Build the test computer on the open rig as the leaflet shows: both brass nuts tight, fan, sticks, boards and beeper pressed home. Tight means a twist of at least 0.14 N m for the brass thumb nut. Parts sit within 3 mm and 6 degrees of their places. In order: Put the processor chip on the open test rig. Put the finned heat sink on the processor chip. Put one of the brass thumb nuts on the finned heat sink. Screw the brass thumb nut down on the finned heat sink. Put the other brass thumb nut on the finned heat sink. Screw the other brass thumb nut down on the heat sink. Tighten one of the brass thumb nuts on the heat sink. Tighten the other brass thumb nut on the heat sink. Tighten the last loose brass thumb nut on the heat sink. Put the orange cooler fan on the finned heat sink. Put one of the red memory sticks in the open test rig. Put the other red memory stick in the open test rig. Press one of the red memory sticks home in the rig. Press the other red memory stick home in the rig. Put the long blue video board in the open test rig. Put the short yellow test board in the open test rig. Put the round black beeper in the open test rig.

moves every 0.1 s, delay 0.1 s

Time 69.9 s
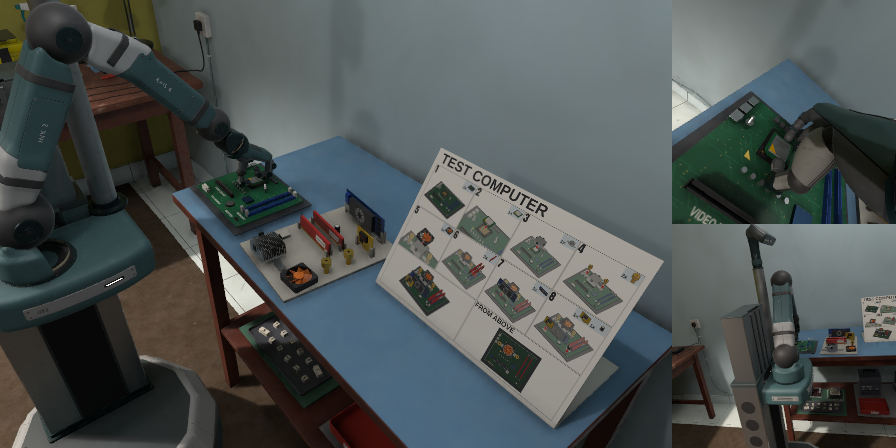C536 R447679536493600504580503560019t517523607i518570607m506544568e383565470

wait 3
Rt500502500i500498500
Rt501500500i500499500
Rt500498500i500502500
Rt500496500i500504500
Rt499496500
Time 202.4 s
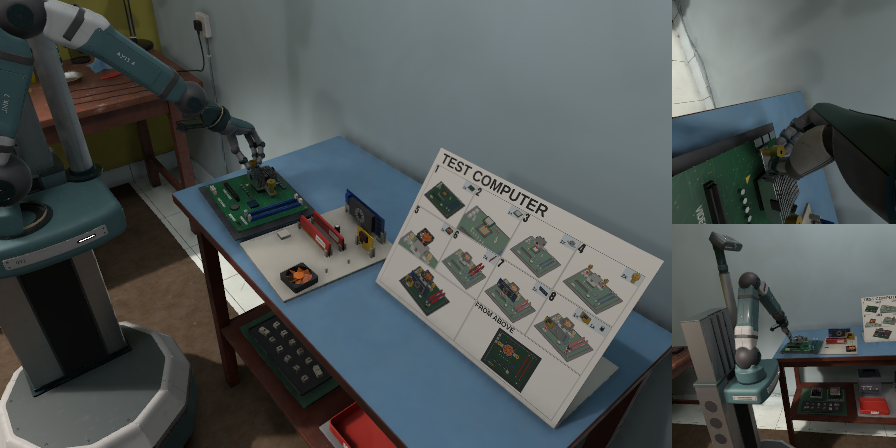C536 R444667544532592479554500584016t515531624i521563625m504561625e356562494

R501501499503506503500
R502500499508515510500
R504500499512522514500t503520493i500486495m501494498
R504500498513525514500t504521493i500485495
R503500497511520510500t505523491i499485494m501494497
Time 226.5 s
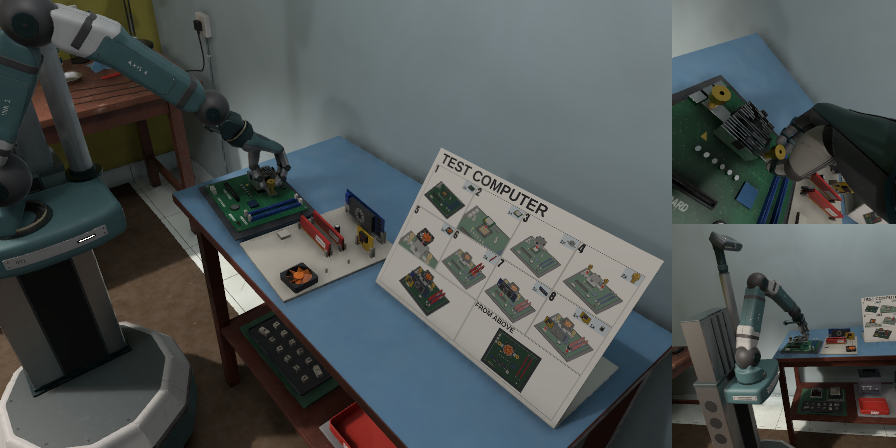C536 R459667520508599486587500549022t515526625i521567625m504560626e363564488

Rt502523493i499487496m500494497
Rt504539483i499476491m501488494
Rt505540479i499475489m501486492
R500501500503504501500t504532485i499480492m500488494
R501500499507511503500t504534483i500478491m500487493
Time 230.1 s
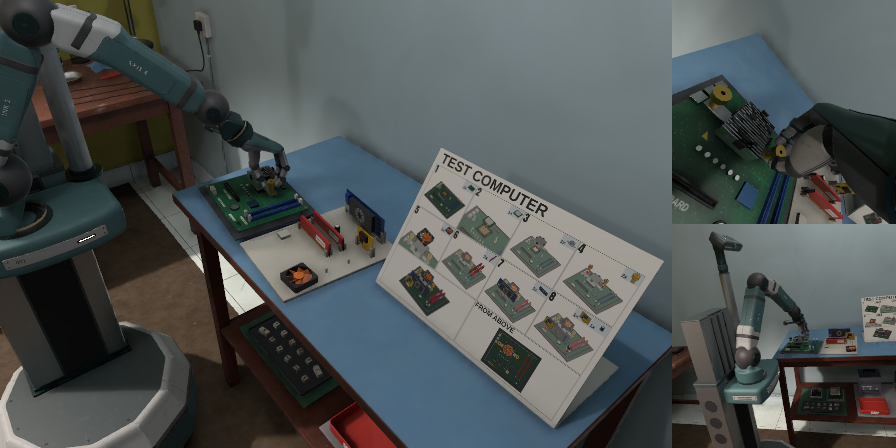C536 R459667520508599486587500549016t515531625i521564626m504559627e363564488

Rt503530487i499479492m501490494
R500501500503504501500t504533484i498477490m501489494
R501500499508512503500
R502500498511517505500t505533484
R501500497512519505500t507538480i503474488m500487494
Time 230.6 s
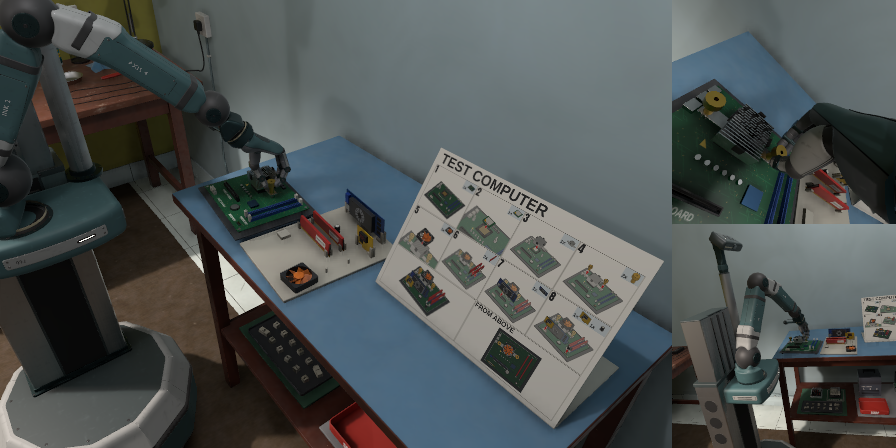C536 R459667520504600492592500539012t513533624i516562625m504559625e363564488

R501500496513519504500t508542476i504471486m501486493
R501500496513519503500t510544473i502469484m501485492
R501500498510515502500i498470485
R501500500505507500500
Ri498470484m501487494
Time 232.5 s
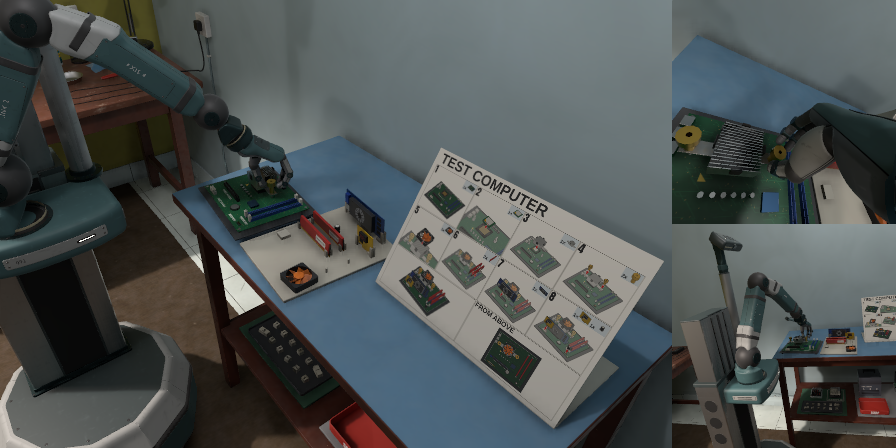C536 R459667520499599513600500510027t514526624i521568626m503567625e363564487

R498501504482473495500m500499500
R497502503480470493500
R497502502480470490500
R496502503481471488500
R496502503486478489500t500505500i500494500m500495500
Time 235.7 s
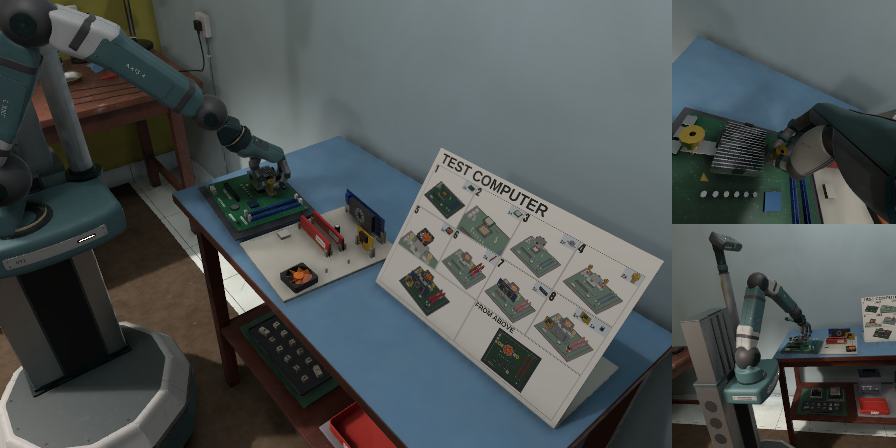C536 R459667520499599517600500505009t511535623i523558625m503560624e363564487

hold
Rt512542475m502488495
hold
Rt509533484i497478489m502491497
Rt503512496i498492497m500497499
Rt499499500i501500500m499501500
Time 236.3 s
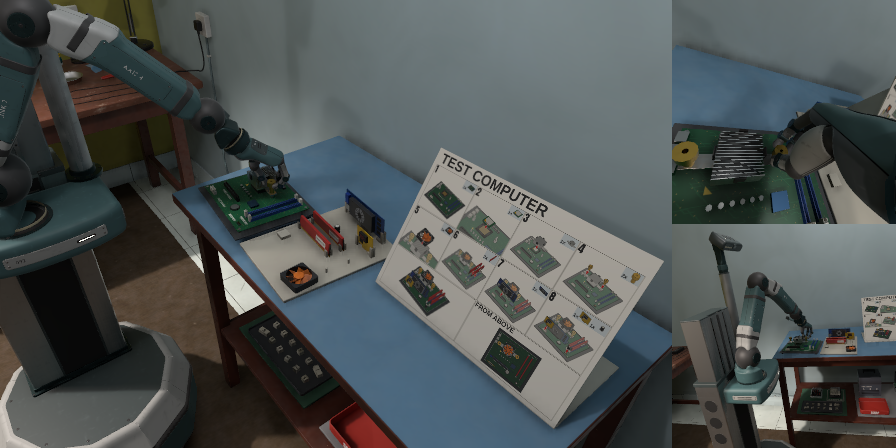C536 R459667520500597523600501496010t515534623i522559625m503559623e362563487

Rt499498500i502502500m499503500
Rt499496499i501504499m499506500
R500500499t500494500i499507500m501509501
R500500500i498507500m502504501
Rt501497500i498504500m502502501
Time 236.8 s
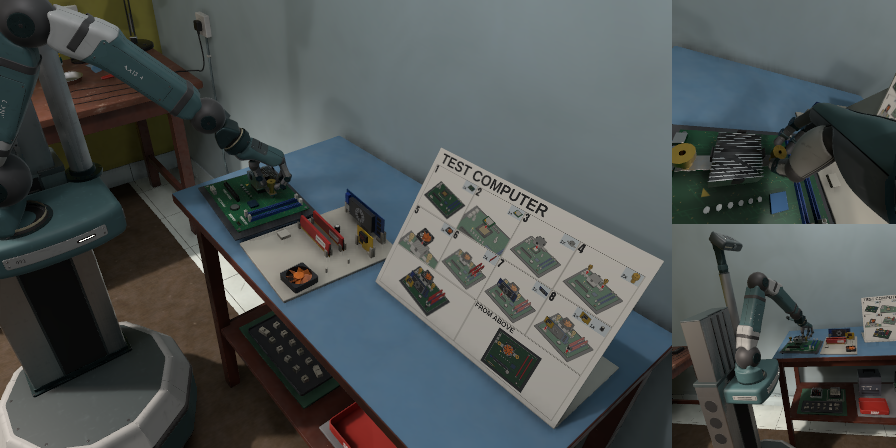C536 R459667519501597524600500495024t514527624i523565625m502566624e362563487

R500501501498497499500t501500500i499500500m501500501
R499501502489485499500
R499501504480472498500
R498501505476465495500t500501501
R497502504476464492500
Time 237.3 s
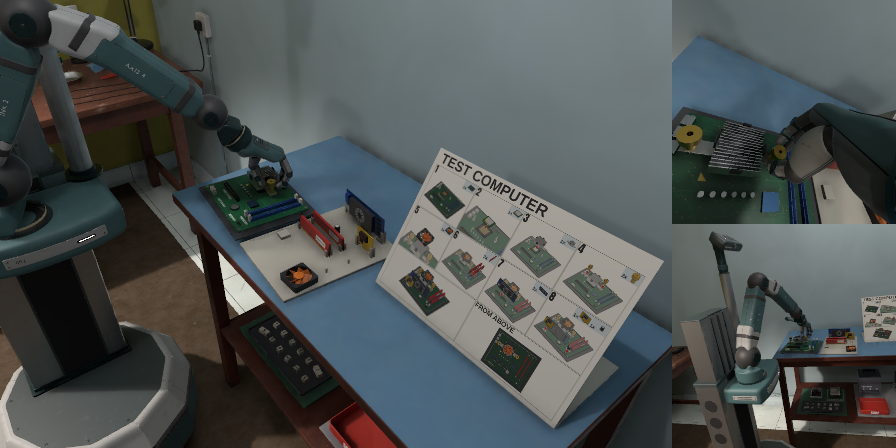C536 R459667520499600508599500516026t515526624i521567625m504567625e363564487

R496502503476464488500
R495502502478466486500t500505500i500495500m500495500
R496502502486479490500t500506500
R499502501495492496500t500506500i500495500m500495500
R500502500t500505500i500500499m501500500
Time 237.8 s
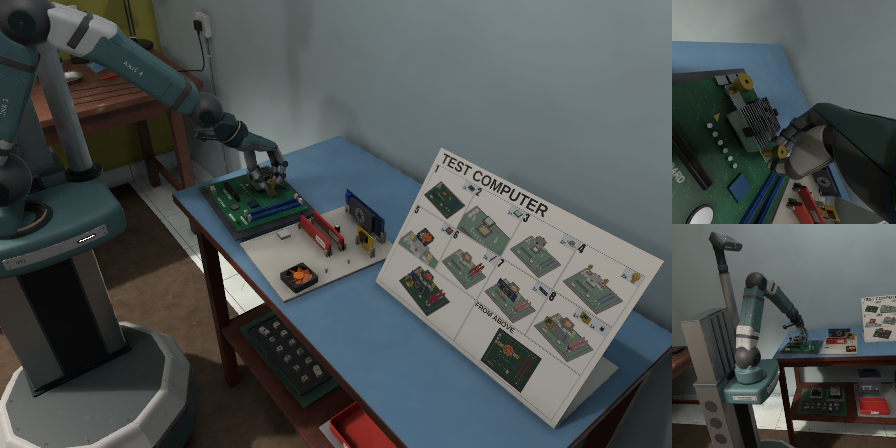C536 R458667520524594475573500569018t515531625i521564626m504563625e361563489

Rt500501499i500498499m501500500
Rt502518494i499487496m500494498
R500501500t504533485i499476491m500487495
Rt504532485
R500500500501501501500t504532485
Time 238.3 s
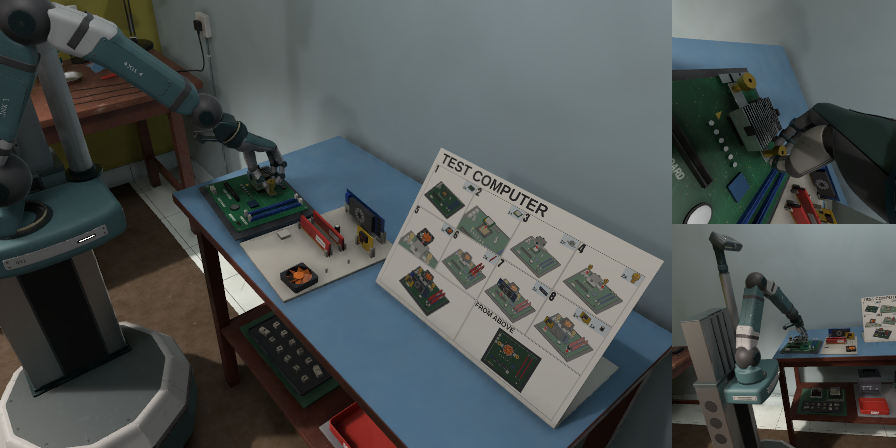C536 R458667520524594475573500569011t515534624i523560625m504561625e361563489

R502500499505507504500m501488495
R503500499509513507500t505536482i495479491m501486494
R503499498511517508500t507539478i495477489m501485493
R503499498511518508500t509543474i495475487m501484492
R503499498511518506500
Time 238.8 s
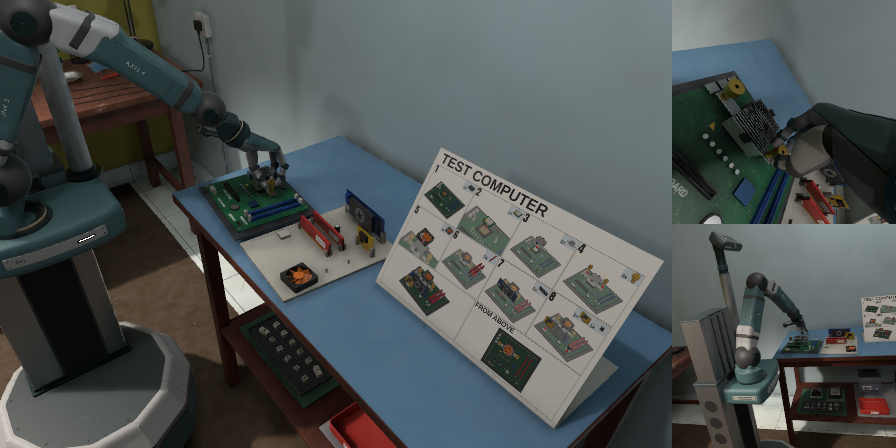C536 R458667520513598482583500556009t513535624i524558625m503561625e362564489

R504499496511517505500
R503499496507511503500t513543474
R503499497
hold
hold
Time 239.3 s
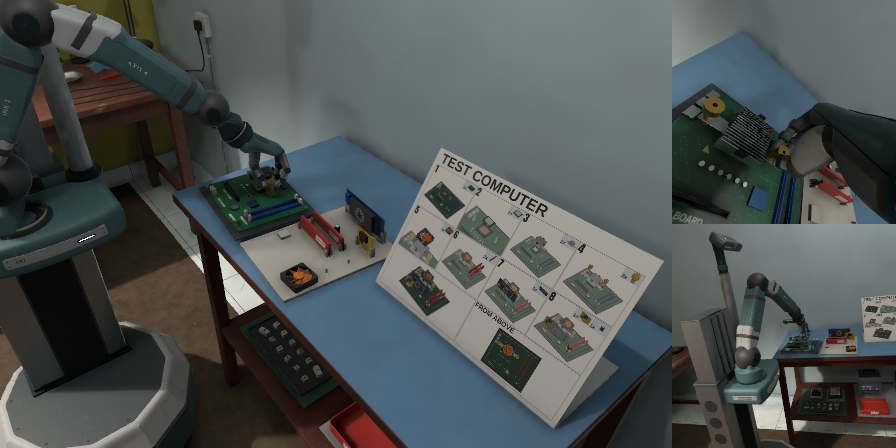C536 R458667521502600494593500537009t510535623i522557624m502561625e363564488

R504499496508513502500
R504499495515522504500t515543474m503483492
R504499495512517503500
hold
hold
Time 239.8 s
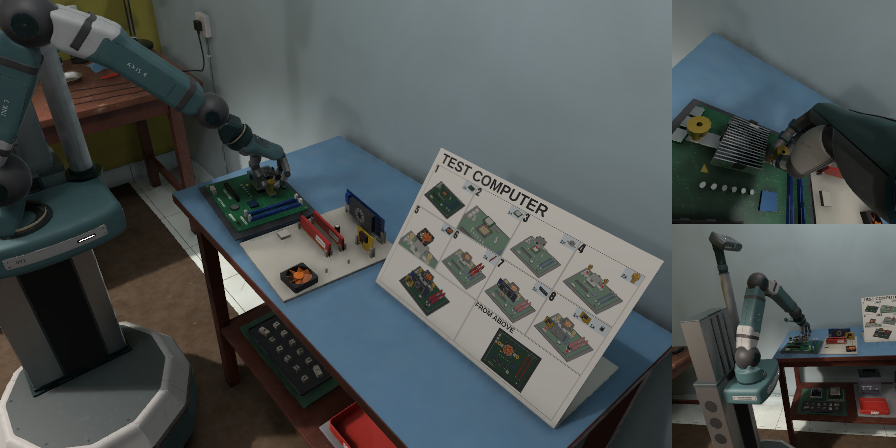C536 R459667520499600508598500518010t511535624i522558625m503561625e363564488

R503499497501501500500
R503499497502503500500
R503499495509513501500
R502499494516522501500t515544473
R502499494513517500500
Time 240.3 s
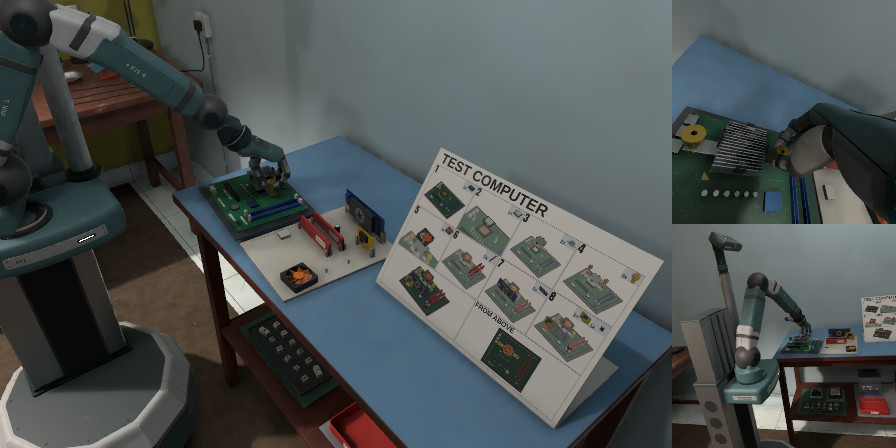C536 R459667520499599516600500506010t511535624i522558625m503561624e363564487

hold
hold
Rt511535483i498479490m502488495
Rt504513496i499493497m501496498
Rt500499500i500501500m500501500
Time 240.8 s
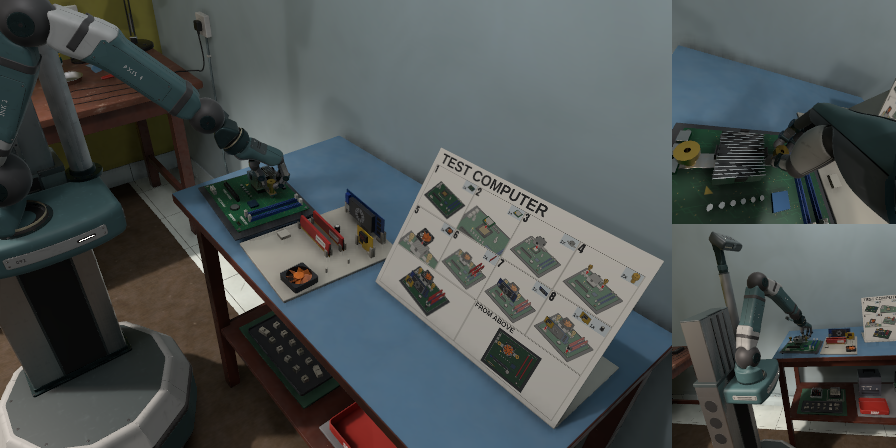C536 R459667520501597523600500497011t513534624i521559625m503561624e362563487

Rt500497500i501503500m499503500
Rt500496499i500504499m499505500
Rt501492499i499508499m500508500
R500501500t502493500i499508500m501504501
Rt502496501i499504501
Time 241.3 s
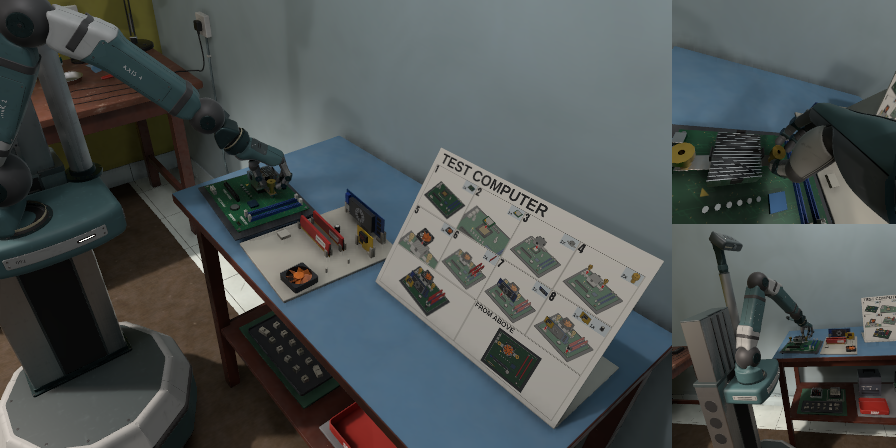C536 R459666519501597523600500496026t513527624i522567625m503568624e362563487

Rt502500501i500500501
R500501500t501502500i500498500
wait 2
R500493500
R499486501499499500500i500501500
R494487508495491498500
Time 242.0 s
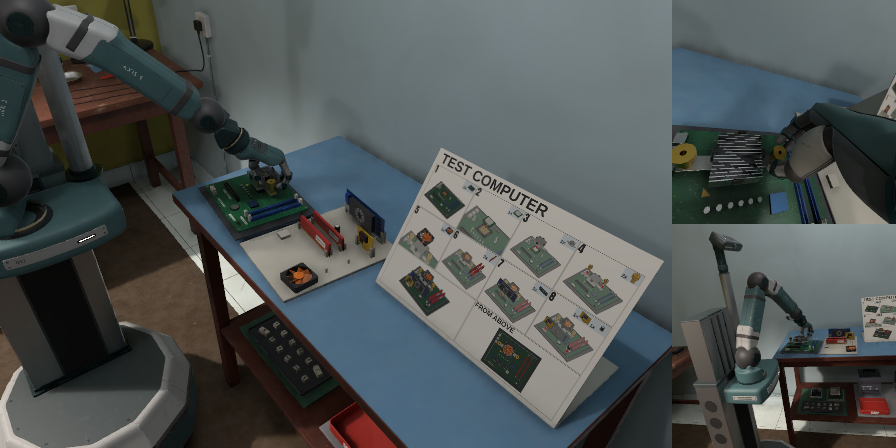C536 R459665520501597524600500496027t515526624i521568625m504568625e362563487

R489492518489481496500
R486497524486475494500t500499500
R485500526484473494500
R484502527484472493500
R483502528485472492500
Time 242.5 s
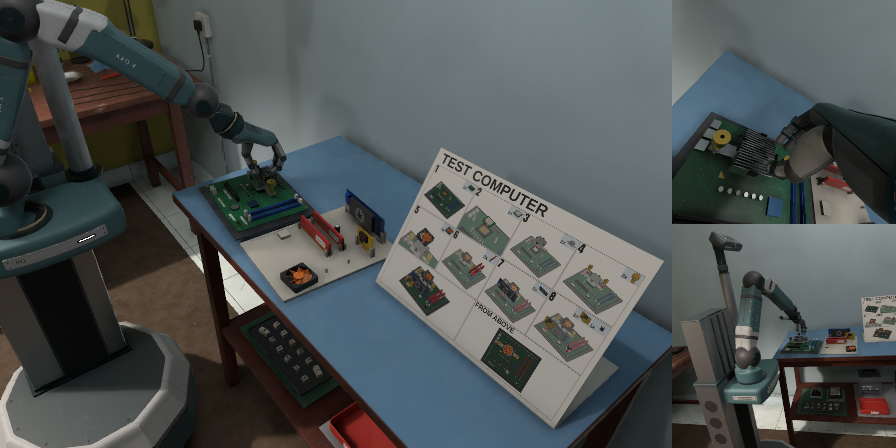C536 R454661527504600505595495529028t515525624i521569625m504568625e357561488

R482502528485472492500
R482503527485472492500
R483504526486474492500
R485505523488477493500
R490508514492486495500t501507499i500496499m500498499
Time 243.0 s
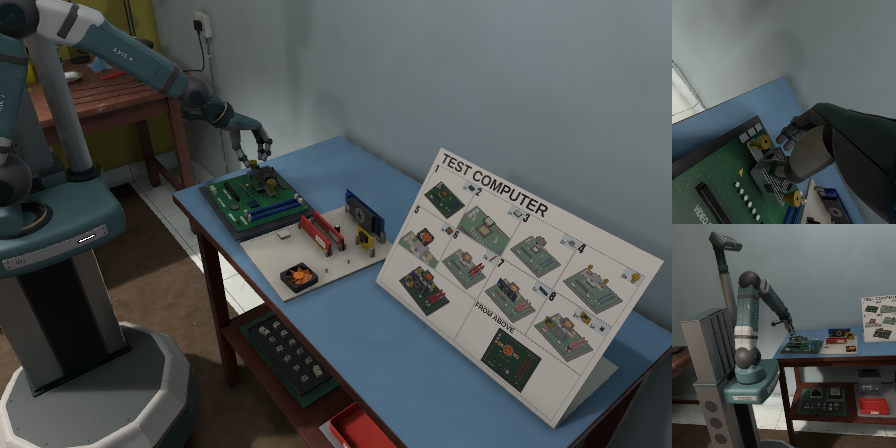C536 R446662540522596483568497574028t515525624i521569625m504568625e354561492

R495511506497494498500t500501500i499500500m501500500
R498512502t501510498i500494499m500497499
R499511502t500502501i500497501m500496501
Rt500502501
R500503500t499496501i500497501m500496501
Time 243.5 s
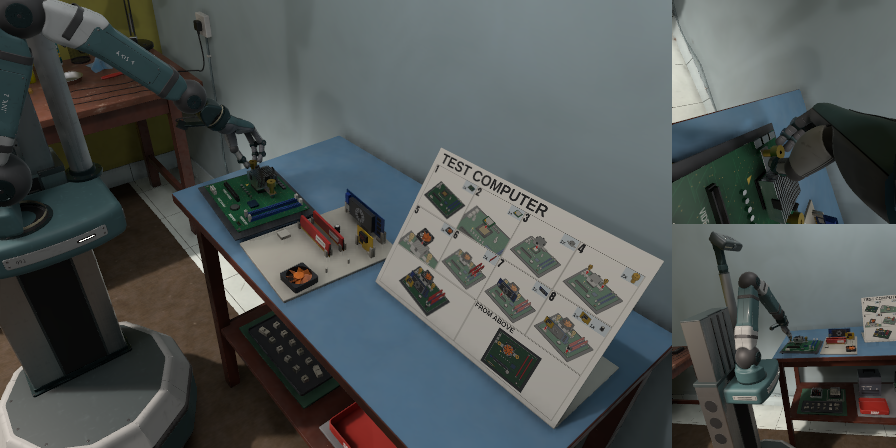C536 R444667544529594480557500582018t516531623i521564625m504565625e356562494

Ri500494500m500495500
Rt500497500i500496500m500494500
Rt501509498i500493498m500497499
Rt503527491i499482493m501492496
Rt505541480i498473486m501487492
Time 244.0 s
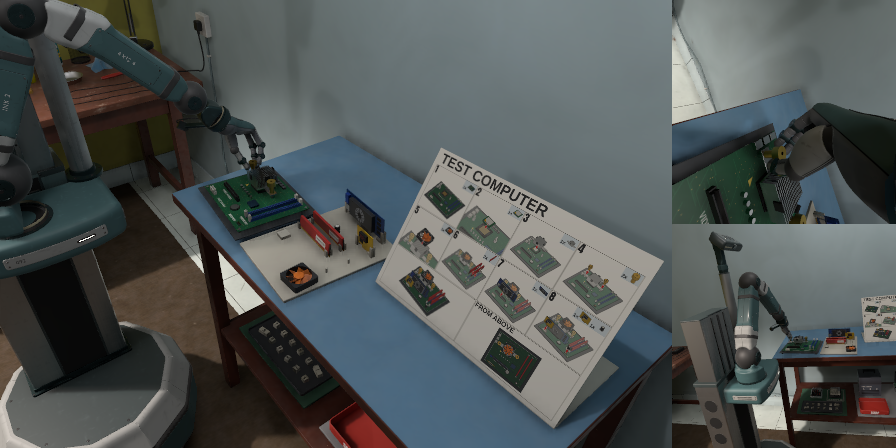C536 R444667544529594480557500582017t515529624i521561626m504560626e356562494

R499501499501501501500t506543476i498469483m501484491
R501500499504507505500i497469483m501483491
R502500499507513509500t502539478
R503500498509517510500t501539478
R502500498509518510500i497470484
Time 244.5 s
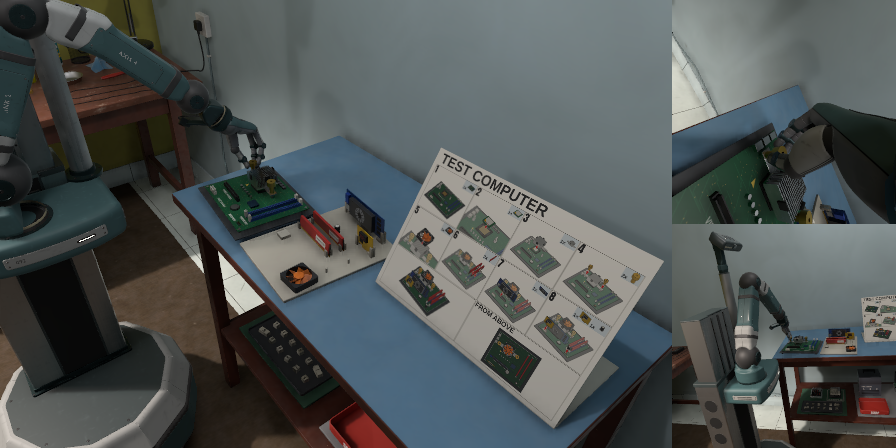C536 R444667544521596482565500576010t519535623i522559625m506560625e357562494

R502500498510518509500
R502500497509517507500t503541477i497472485m498482491
R502500497506511504500
hold
Rt507541476i497474486
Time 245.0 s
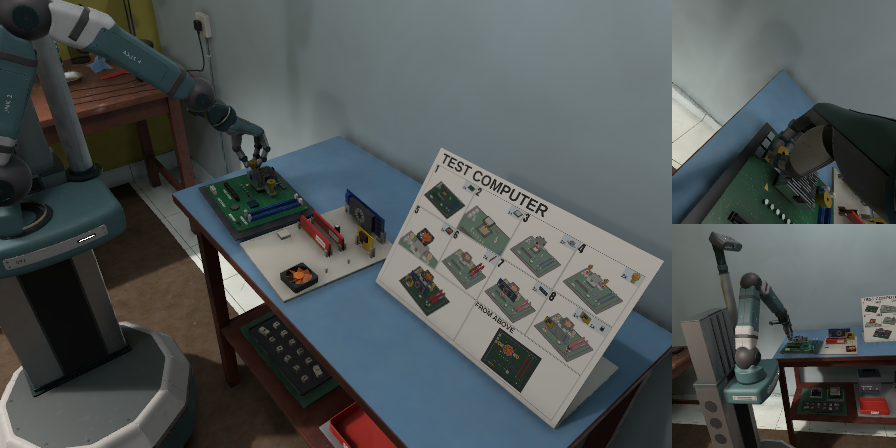C536 R444667545504600494583500555010t514534623i522557625m503561625e358563494

hold
R502499498501502501500
R502499497505509503500
R503498496509515505500
R503498497508512504500
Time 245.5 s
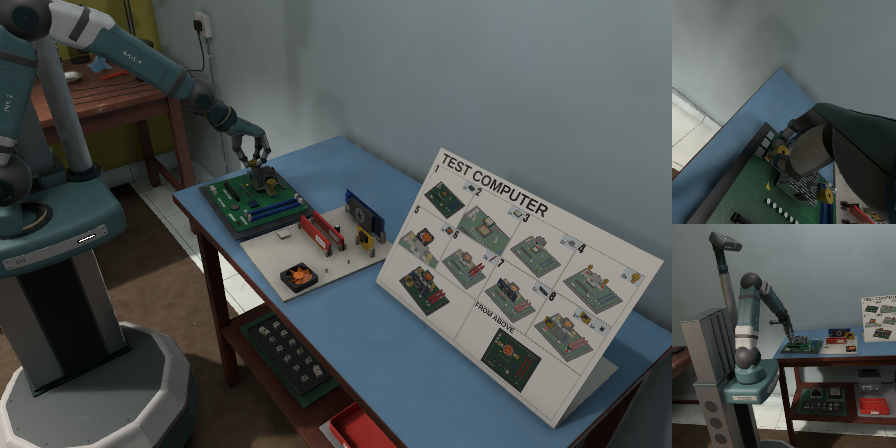C536 R444667544501600497586500550009t515535623i523557625m502560625e358563494

hold
R502498498501502500500
hold
R502498498501502500500
R503498497506509502500
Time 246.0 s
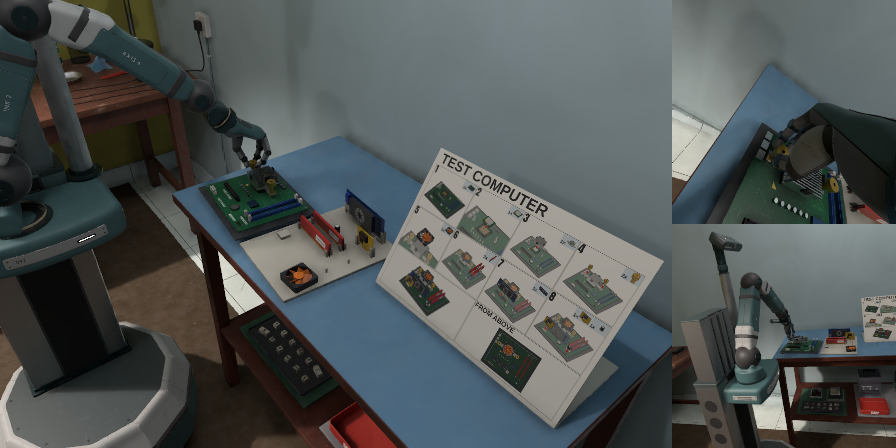C536 R444667544498600504591500541009t513535623i523557625m502560625e358563494

R503498496510516503500
R503498496508513502500
R503498497504506501500
Rt511541477m503481491
hold
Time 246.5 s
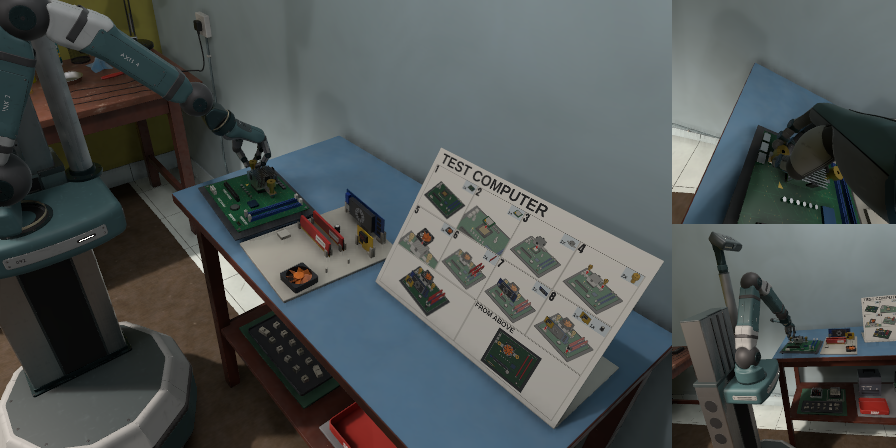C536 R444667544496599515596500526008t511535623i523556625m502561625e358562493

Rt509532485i496480490m502486494
Rt503512496i498493497m501495498
Rt500499500i500501500m500501500
Rt499497500i499503500m500504500
Rt499496499i500505500m500505500
Rt502493500i500510500m501508500
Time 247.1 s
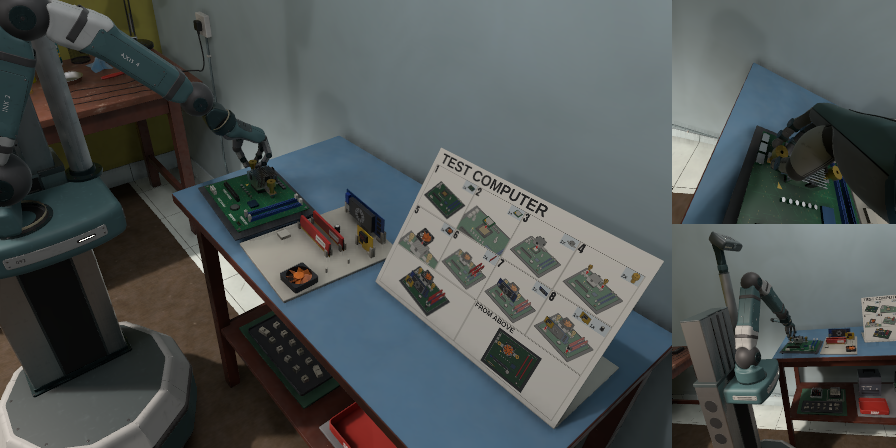C536 R445667544496599515597500526014t511531624i524558625m502562625e358562493

R500500500t504493500i499510500m502505500
Rt504496501i497507500
R499499500t502499501i497502500
R497490498i498499500
R492481496t500494500i500506500m500507500
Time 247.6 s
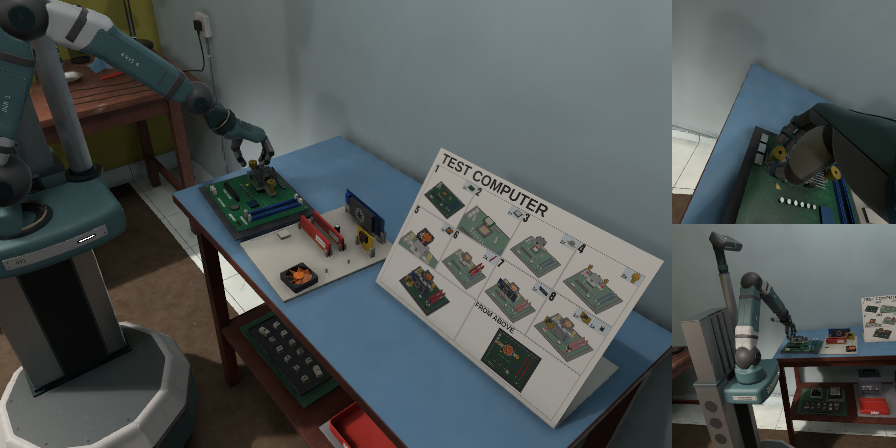C536 R445666544496599516597500526030t515524624i522569625m504569625e357562493

R479482489t500482500i500518500m500519500
R470489483t500479500i500521500m500521500
R478495487
R492499494i500507500
Rt501497500
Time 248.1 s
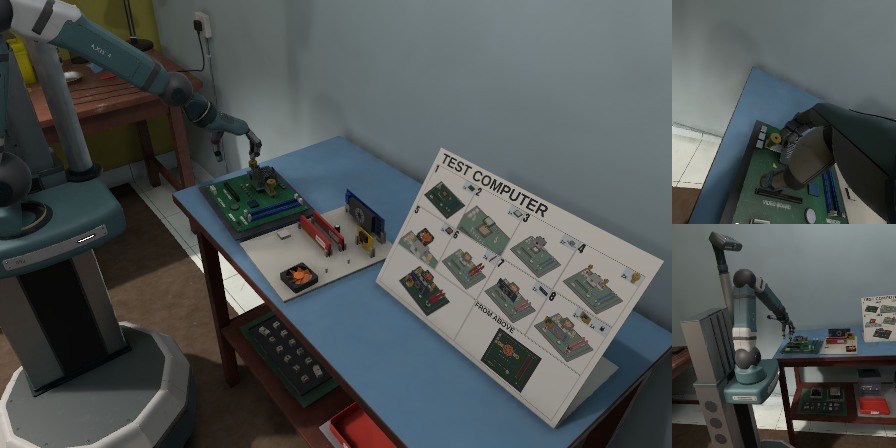C536 R435659538497599516597499525069t514505624i521589625m504589625e346558487

R500502500
hold
hold
R500501501
hold
hold
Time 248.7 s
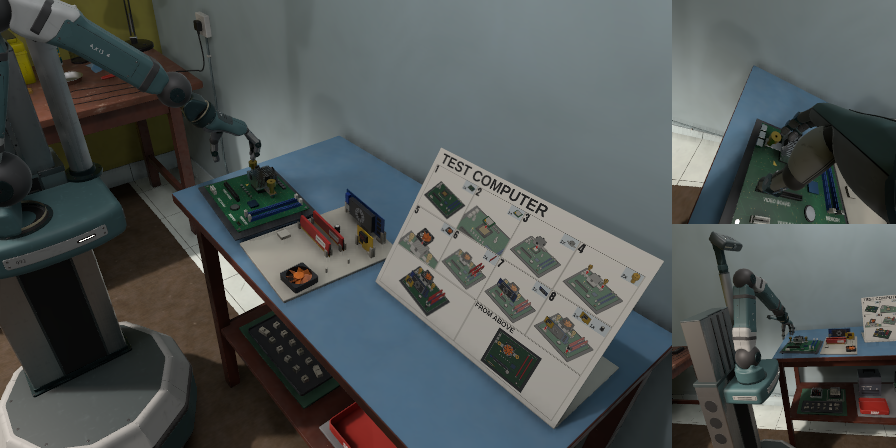C536 R435659538496599515597500526074t515502624i521591625m504591625e346558487

hold
B502500500
B508500500
B516500501
R501501499 B525500501
B533500501
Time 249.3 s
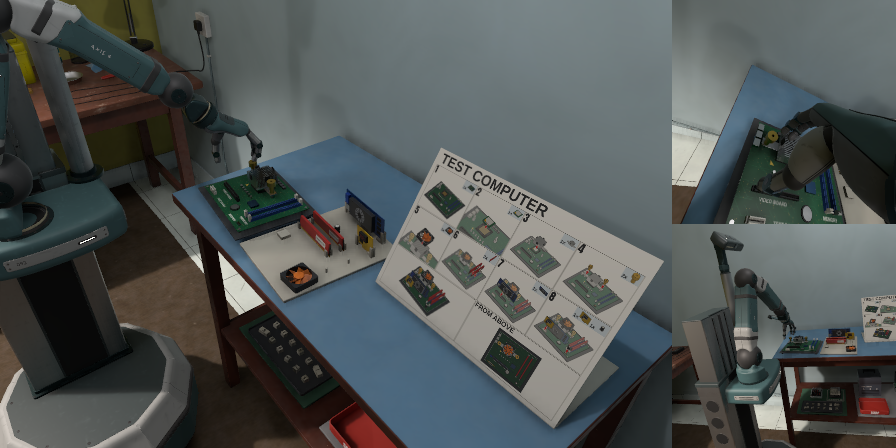C536 R437659536496599515597500526074t515502624i521591625m504591625e348558484

B541500500
B548500500
B554500500
B559500500
B564500500
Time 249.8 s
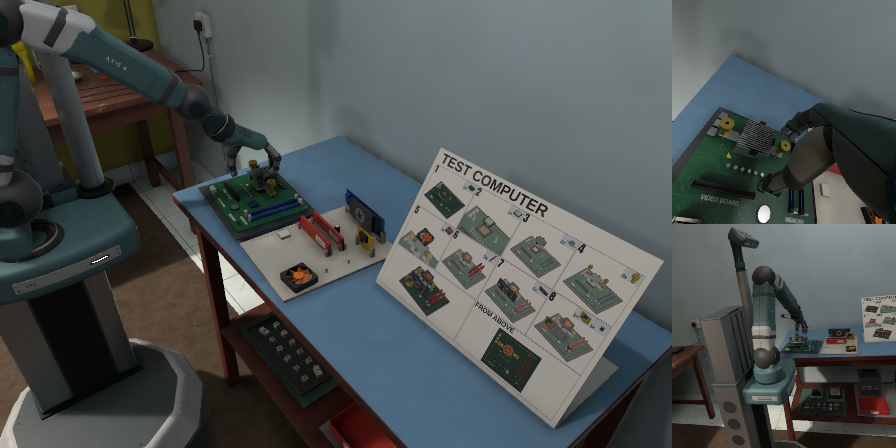C536 R451659518496599515597500526074t515502624i521591625m504591625e361558466

B568500500
B570500501
B571500501
B572500500
B572500500
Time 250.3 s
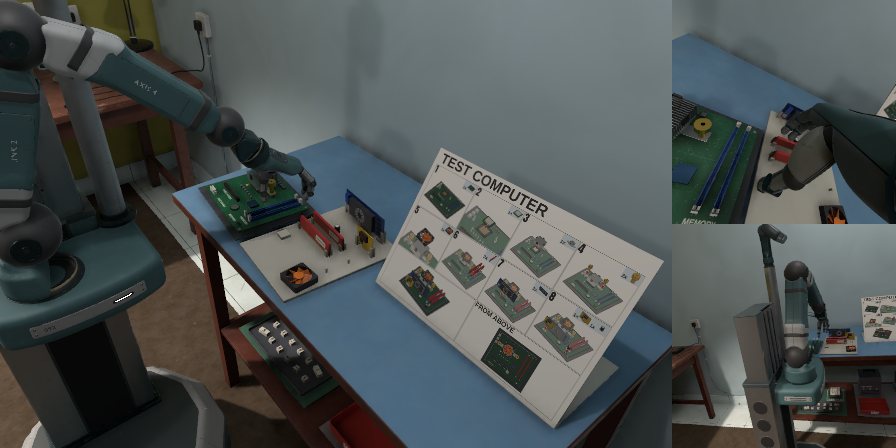C536 R473659490496599515597500526074t515502624i521591625m504591625e383558438

B570500500
B567500500
B563500500
B558500500
B552500500
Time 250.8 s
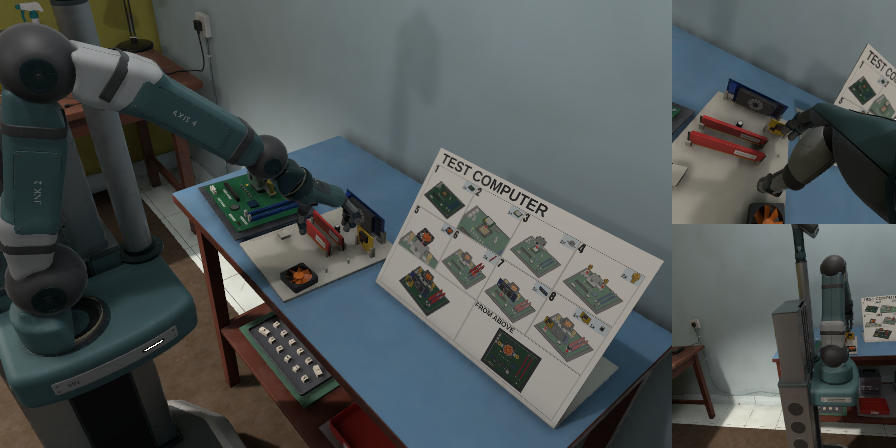C536 R495659460496599515597500526074t515502624i521591625m504591625e406558409

B546500500
B539500500
B531500500
B522500500
B514500500
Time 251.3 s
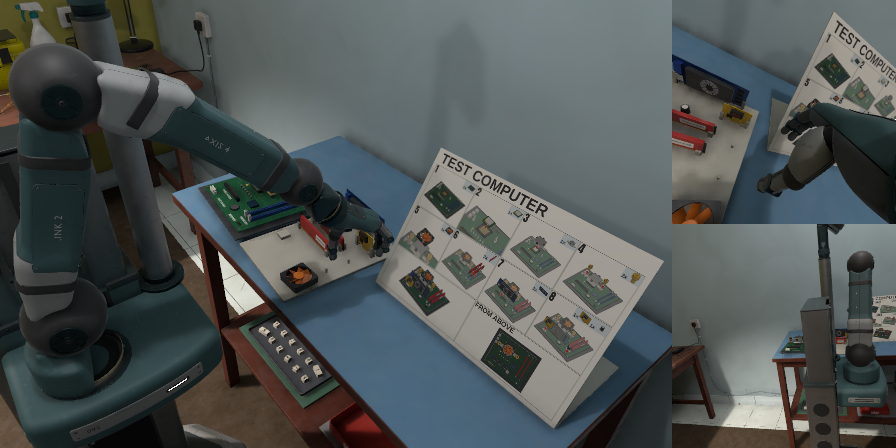C536 R509659442496599516597500526074t515502624i521591625m504591625e420558391

hold
hold
hold
hold
hold
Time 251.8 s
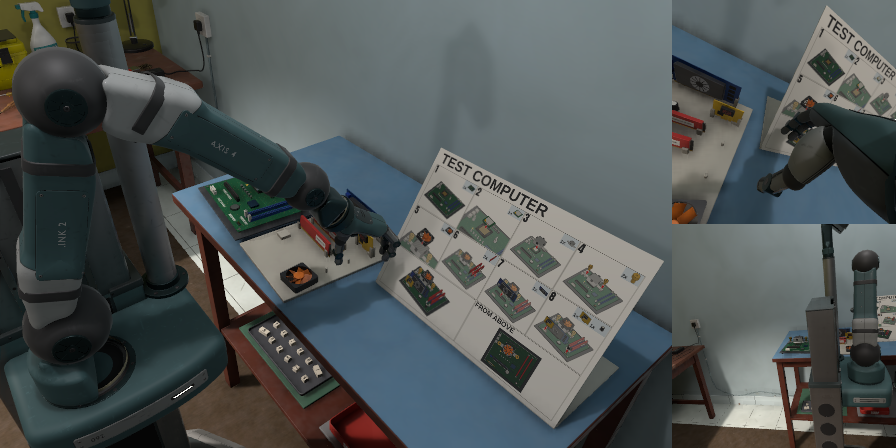C536 R511659440496599515597500526074t515502624i521591625m504591625e422558388

R479506505497493499500
R459512510495486498500
R450514511494483497500
R450514512494482497500
R449515513494481497500
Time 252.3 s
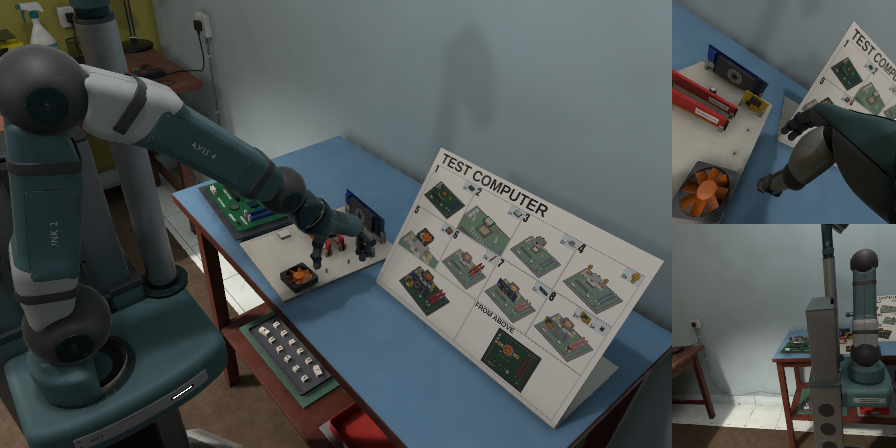C536 R498663442497600509591499541074t515502624i521591625m504591625e416556386

R452513512495482497500
R469509508497488499500
R488504505
hold
hold
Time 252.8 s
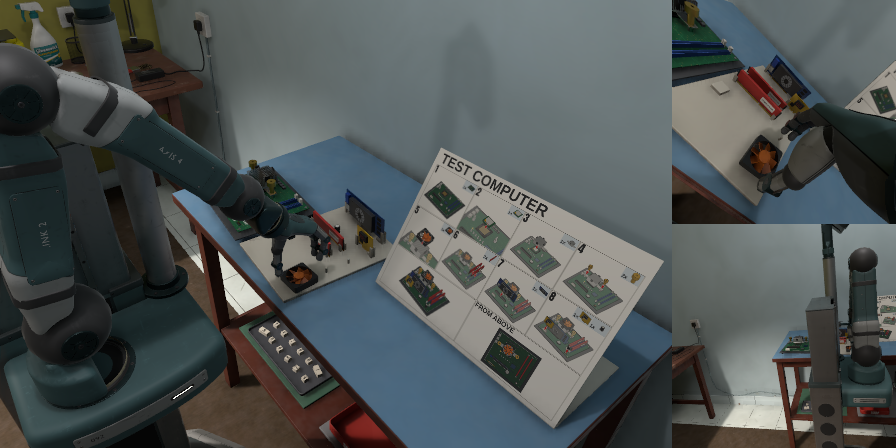C536 R480668446500600501579500562074t515502624i521591625m504591625e410555384

hold
R499501500500500500500
R500507500
R500517501
R501522501
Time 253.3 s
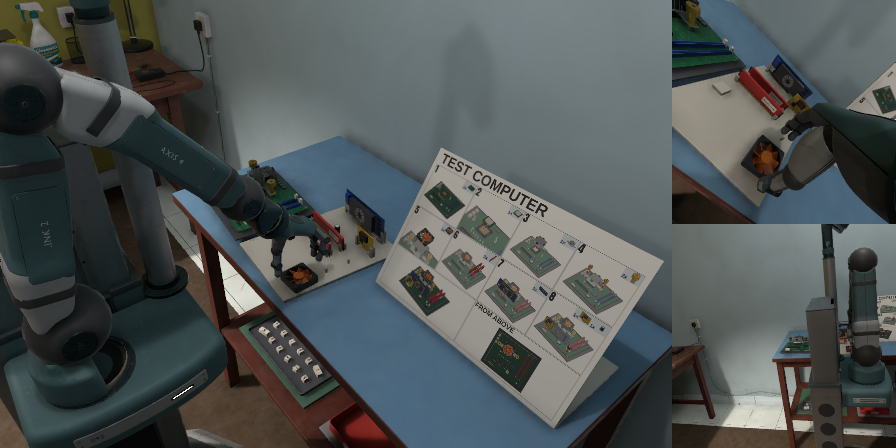C536 R480669446499600501578500562074t515502624i521591625m504591625e411555384

R501518501
R500513500
R499511500
R500508500
hold
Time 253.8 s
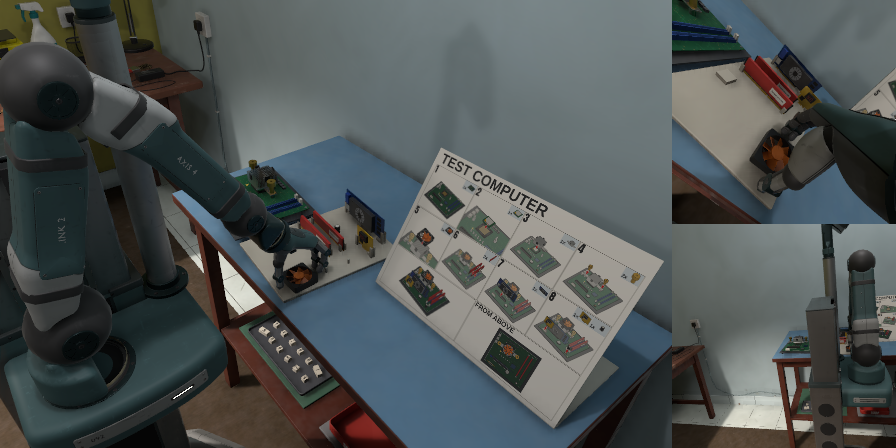C536 R480677446499600501578500562074t515502624i521591625m504591625e417557390

hold
Rt500505500i500495500m500495500
hold
Rt500505500i500495500m500495500
Rt500505500i500495500m500495500
Ri500495500m500495500
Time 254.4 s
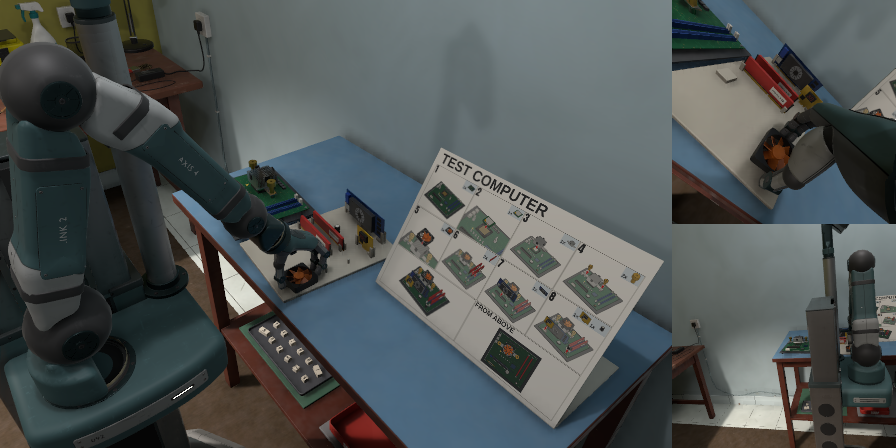C536 R480677446499600501578500562065t516507624i521587625m504586625e417557390

Rt500504500i500495500m500495500
Rt500504500i500495500m500495500
Rt499500500i500495500m500495500
Rt500503500i500498500m500499500
Rt500511499i500495499m500498499
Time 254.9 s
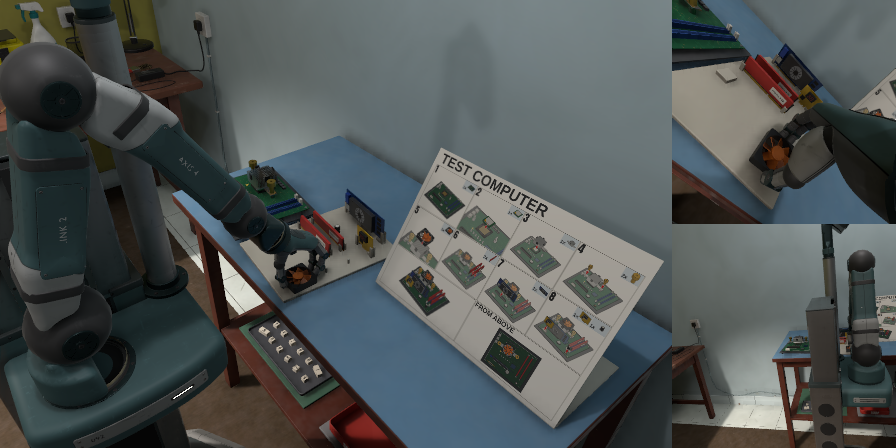C536 R480677446499600501578500562055t515509624i521580625m504580625e417557390

Rt501520498i500491499m501496499
Rt501521498i499489499m501494499
Rt501521497i499486498m500492499
hold
hold
hold
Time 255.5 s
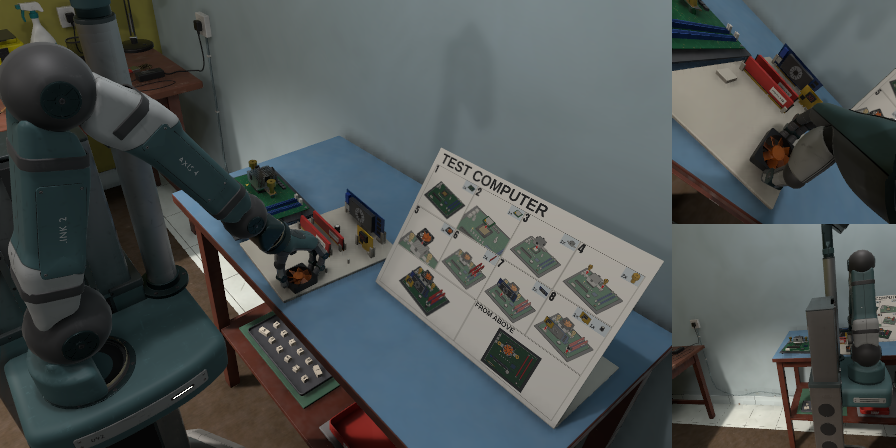C536 R480677446499600501578500562053t515512624i521580625m504580625e417557390

R500494500
R500484500
R499473500
R499468500
R500478500
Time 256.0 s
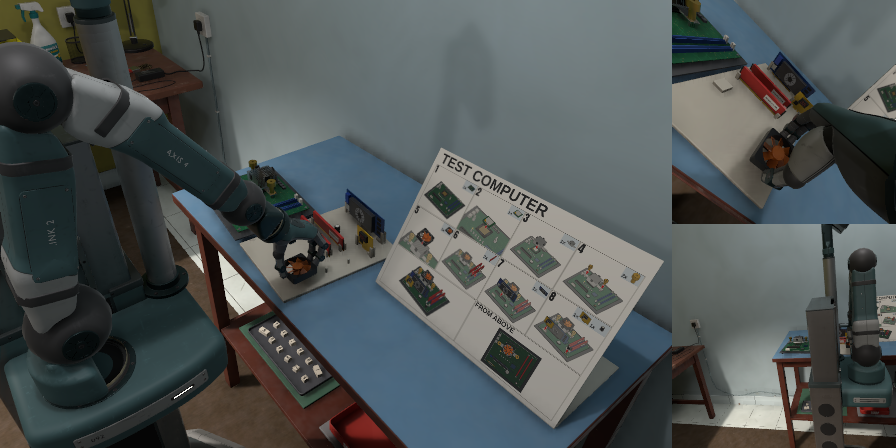C536 R480669446499600501578500562053t515512624i521580625m504580625e412556386

R500492500
hold
R500501500
hold
B495500500
B486500500
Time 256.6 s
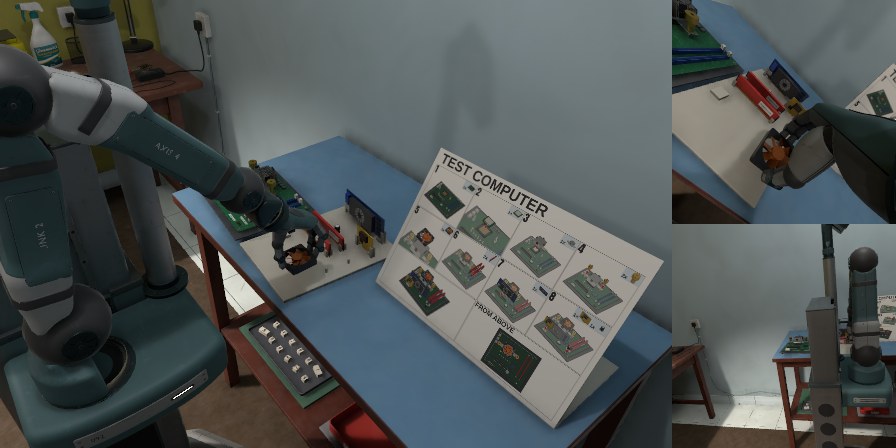C536 R480665446499600501578500562053t515512624i521580625m504580625e408555383

B475500500
B466500500
B457500500
B449500499
B443500499
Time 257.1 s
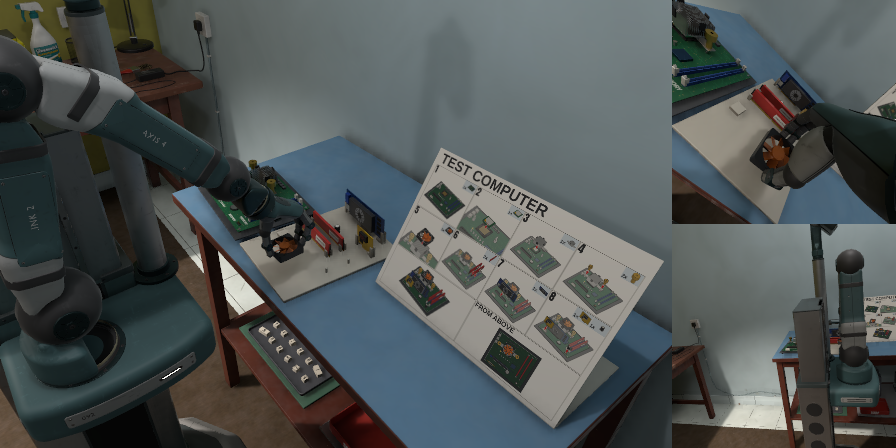C536 R470665460499600501578500562053t515512624i521580625m504580625e396555399

B438500499
B433500500
B431500500
B430500499
B431500499
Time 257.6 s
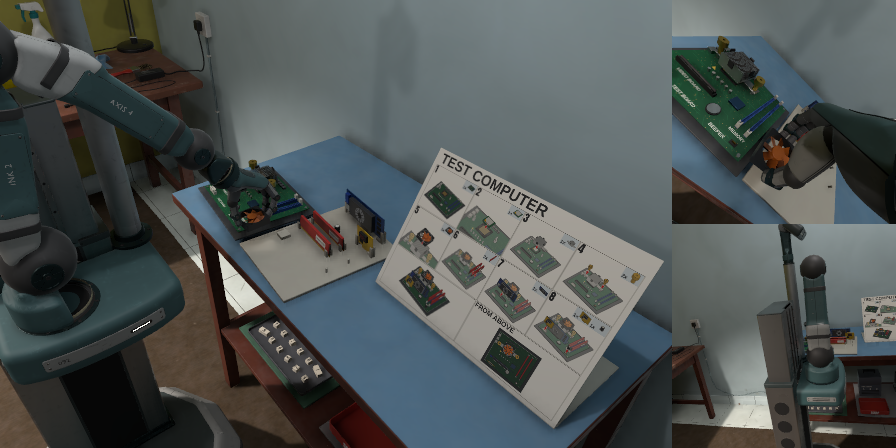C536 R451665484499600501579500562053t515512624i521580625m504580625e379555421

B433500499
B437500500
B442500500
B448500500
B456500499
